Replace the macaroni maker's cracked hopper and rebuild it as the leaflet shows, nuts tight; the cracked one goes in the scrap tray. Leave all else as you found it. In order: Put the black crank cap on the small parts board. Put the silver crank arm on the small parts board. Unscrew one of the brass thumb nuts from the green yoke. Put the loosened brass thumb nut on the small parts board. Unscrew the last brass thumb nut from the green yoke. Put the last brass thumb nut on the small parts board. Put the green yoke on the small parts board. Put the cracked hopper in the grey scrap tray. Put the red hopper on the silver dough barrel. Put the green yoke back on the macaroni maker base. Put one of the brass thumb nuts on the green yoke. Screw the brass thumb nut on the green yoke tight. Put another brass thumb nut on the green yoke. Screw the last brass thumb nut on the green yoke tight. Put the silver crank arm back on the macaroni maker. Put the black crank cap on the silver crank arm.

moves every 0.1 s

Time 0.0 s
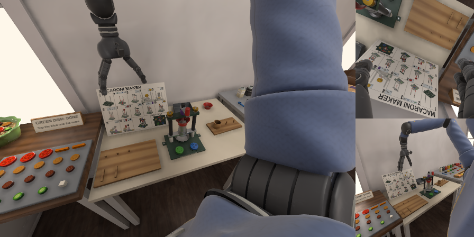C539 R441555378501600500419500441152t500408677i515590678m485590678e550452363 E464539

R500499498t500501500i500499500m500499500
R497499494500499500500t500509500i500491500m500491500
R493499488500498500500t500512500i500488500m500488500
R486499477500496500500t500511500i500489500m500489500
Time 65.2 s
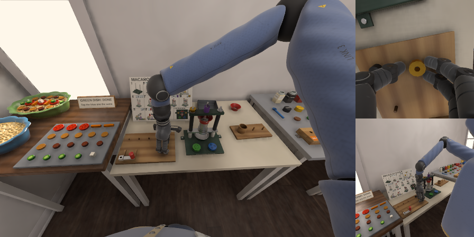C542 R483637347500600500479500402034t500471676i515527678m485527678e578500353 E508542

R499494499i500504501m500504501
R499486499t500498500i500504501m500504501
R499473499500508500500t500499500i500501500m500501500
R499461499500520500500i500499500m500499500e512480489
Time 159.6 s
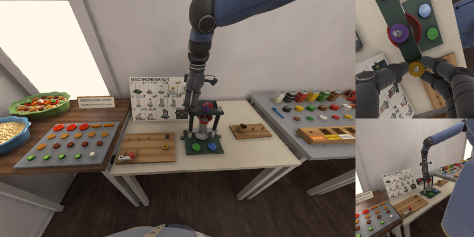C542 R519586368500600500451500413019t500479676i515520677m485521678e611463318 E508542

R499499499500550500500e507511507
R499499499500549500500
R498499499500548500500e507511506
R498499499500548501500
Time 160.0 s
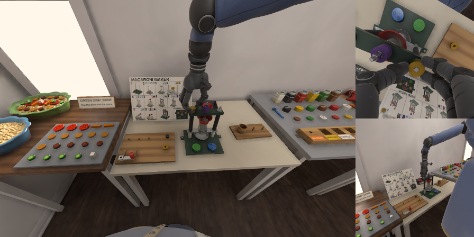C542 R519586367500600500406500467019t500479676i515520677m485521678e613467321 E508542

R498499499500548501500e506510505
R498499499499548500500
R498499499499548500500
R498499499500548500500e505510506
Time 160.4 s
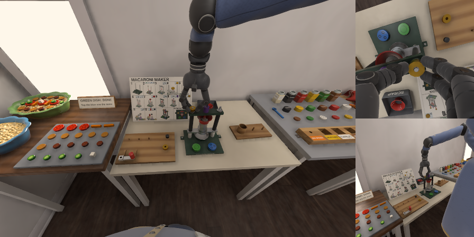C542 R519586367500600500407500537019t500479676i515520677m485521678e616471323 E508542

R498499499500548500500
R497499499500548500500e504509505
R498498500500537500500t500506498i500497499m500497499e503505501
R498497500500518500500t500501500i500501500m500500501e500497497
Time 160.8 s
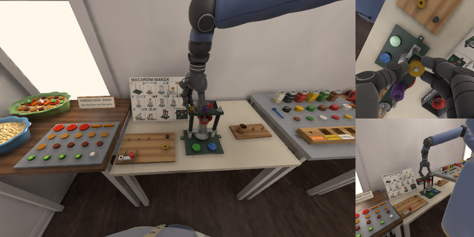C542 R519586366500600500448500586019t500479676i515520677m485521678e616474324 E508542

R499496500500495500500t500499500i500502500m500502500e499492494
R499495500501471500500t500498500i500503500m500503500e499490493
R499495500501456500500t500497499i500504500m500504499e498490493
R500496500500452500500t500498499e498491494
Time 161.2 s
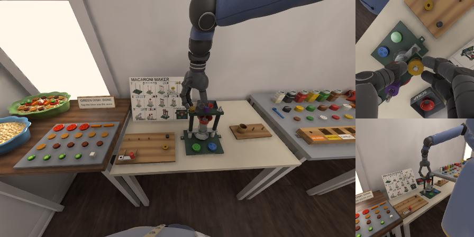C542 R519585367500600500424500564026t500475677i515523677m485524678e615469322 E508542

R500498500500452500500e497493495
R499499501501452499500t500499500m500501500
R499499500501452499500t500498500i500501500e496493496
R498499500500452500500t500498501
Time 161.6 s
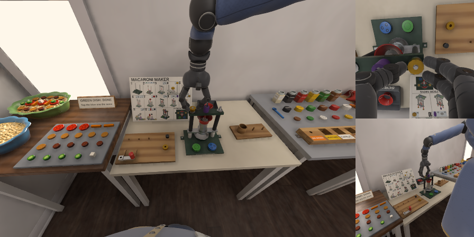C542 R519584367500600500400500499029t500474676i515525678m485526677e613466319 E508542

R499499500500451500500m500501501e496491494
R499499500501451500500i500501501
R498498500501451499500i500501500
R498498500500450499500e493491495
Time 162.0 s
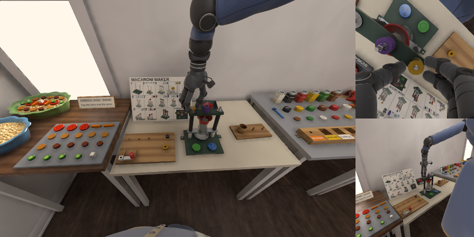C542 R519585368500600500426500433032t500472677i515526678m485527678e611462317 E508542

R498499500500450500500
R498499499500450500500e494490494
R498499499501450500500
R497499499501450500500e492490494
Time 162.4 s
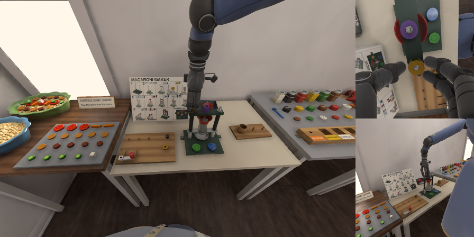C542 R518585368500600500491500400032t500472677i515526678m485527678e607457314 E508542

R498501499501450499500
R498501499501450499500t500505500i500496500m500494500e491491495
R498501499500450500500
R498502498500454500500t500505500e493493495
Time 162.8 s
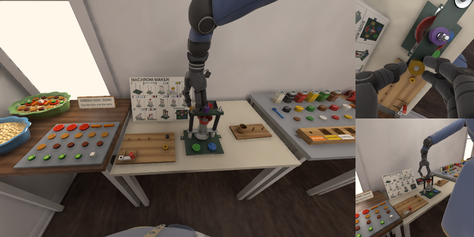C542 R518586368500600500561500421026t500475677i515524678m485524678e603453312 E508542

R499501499500471500500t500505500i500496501m500499500
R499499499t500501499i500500501m500498499
Rt500505498i500497499m500495498
R499499499500500500500t500509496i500494497m500491497
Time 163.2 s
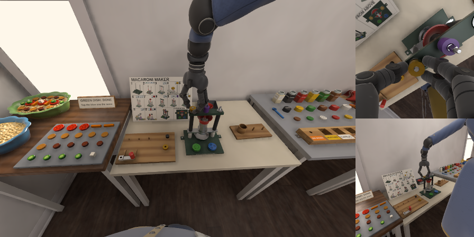C542 R518586368500600500579500439024t500477677i515523679m485523678e602451311 E508542

Rm500492498
Rt500508497
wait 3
R499497498
hold
hold
R499498499500521500500t500510497i500494498m500492497
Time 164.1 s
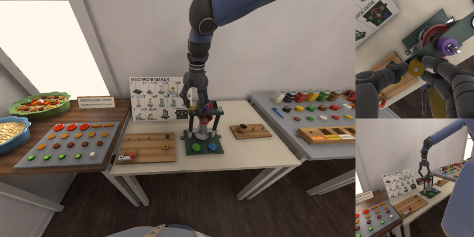C542 R518586367500600500577500437022t500477676i515522677m485522678e602451310 E508542

R499498499500541500500t500509498i500495499m500493498e509510507
R500498500500549500500t500510497i500494498m500492497
R499498499500550500500t500511496i500493498m500491497e509511508
R499498499500551500500t500512496
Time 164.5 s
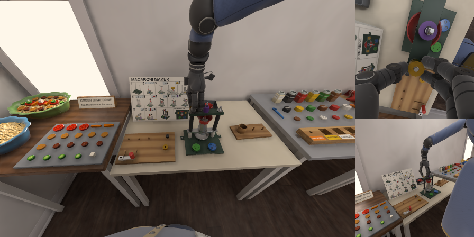C542 R518586368500600500516500401022t500477677i515522677m485521678e606455313 E508542

R500498499500550500500e509512508
R500498499500550500500
R499498498500550500500e508512507
R499498498500550500500
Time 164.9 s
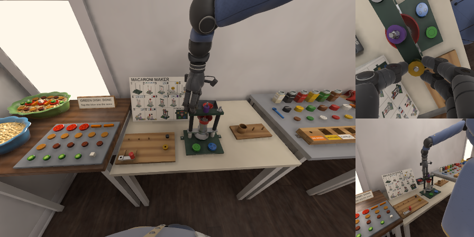C542 R519586367500600500445500416021t500478677i515522677m485521678e609460316 E508542

R499498498499550500500e507511507
R499498498499550501500
R499498498500550500500e507510506
R499498498500549500500
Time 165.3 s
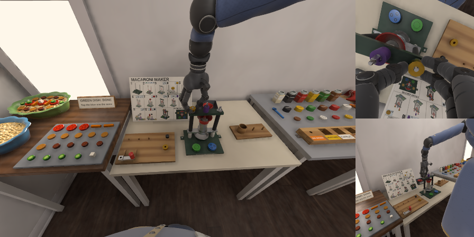C542 R519586367500600500403500475021t500478677i515521678m485521678e612464319 E508542

R498498498500549500500e506510506
R498498498500548500500
R498498498500548500500e505510506
R498498499500548501500
